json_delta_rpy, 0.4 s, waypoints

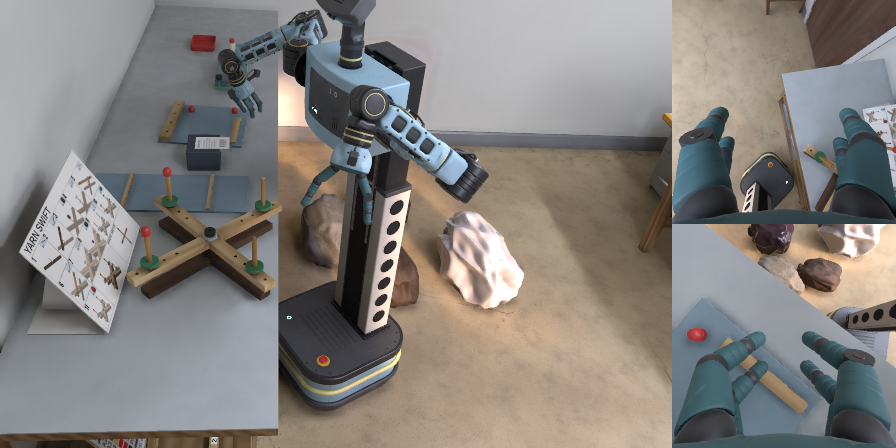R 68 -553 97, -40 -3 -92, -13 99 3, 37, tips 19 -27 131, 19 26 131, -19 26 131, -19 -27 131. L 401 470 436, 42 24 -88, 73 -67 16, 112, tips 19 66 131, 19 -66 131, -19 -66 131, -19 66 131. Base. Camera 1021 1295 1196, -47 -63 -61, -83 55 7

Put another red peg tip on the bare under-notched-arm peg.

{"right": {"position": {"x": -28.5, "y": -18.8, "z": -22.5}, "rotation": {"roll": -1.7, "pitch": 1.2, "yaw": -3.5}, "thumb": {"thumb_x": 0.0, "thumb_y": -0.1, "thumb_z": 0.0}, "index": {"index_x": 0.0, "index_y": 0.2, "index_z": 0.0}, "middle": {"middle_x": 0.0, "middle_y": 0.0, "middle_z": -0.3}, "ring": {"ring_x": 0.0, "ring_y": -0.2, "ring_z": 0.0}}, "left": {"position": {"x": 0.4, "y": 0.0, "z": -0.3}, "rotation": {"roll": 0.0, "pitch": 0.4, "yaw": 0.0}}, "base": {"forward": -0.2, "left": -0.2, "turn_left": 0.0}}
